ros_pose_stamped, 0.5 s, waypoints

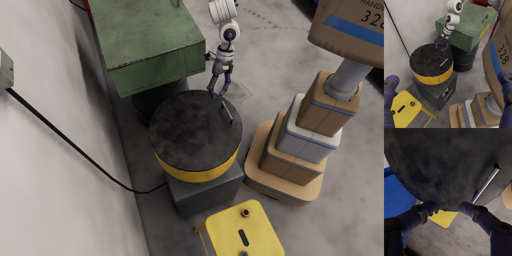R 288 -443 1042, 40 4 -91, -84 40 -35, 30, tips 0 -24 146, 0 23 147. L 299 68 1455, -13 -85 -52, -99 13 4, 126, tips 0 75 146, 0 -74 147. Camera 835 -267 1797, -43 -24 -87, -41 91 -5
right_pose: {position: {x: 0.2878, y: -0.4430, z: 1.0416}, orientation: {x: -0.537, y: 0.818, z: -0.097, w: 0.182}}
right_gripper: {position: 0.0296}
right_thumb: {thumb_x: 0.0000, thumb_y: -0.0236, thumb_z: 0.1461}
right_index: {index_x: 0.0000, index_y: 0.0226, index_z: 0.1465}
left_pose: {position: {x: 0.2992, y: 0.0678, z: 1.4551}, orientation: {x: 0.583, y: -0.647, z: 0.313, w: 0.379}}
left_gripper: {position: 0.1261}
left_thumb: {thumb_x: 0.0000, thumb_y: 0.0746, thumb_z: 0.1460}
left_index: {index_x: 0.0000, index_y: -0.0741, index_z: 0.1465}

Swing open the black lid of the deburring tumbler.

right_pose: {position: {x: 0.2466, y: -0.4242, z: 0.9870}, orientation: {x: -0.389, y: 0.907, z: -0.085, w: 0.136}}
right_gripper: {position: 0.0301}
right_thumb: {thumb_x: 0.0000, thumb_y: -0.0240, thumb_z: 0.1461}
right_index: {index_x: 0.0000, index_y: 0.0226, index_z: 0.1463}
left_pose: {position: {x: 0.2991, y: 0.0679, z: 1.4551}, orientation: {x: 0.582, y: -0.647, z: 0.314, w: 0.379}}
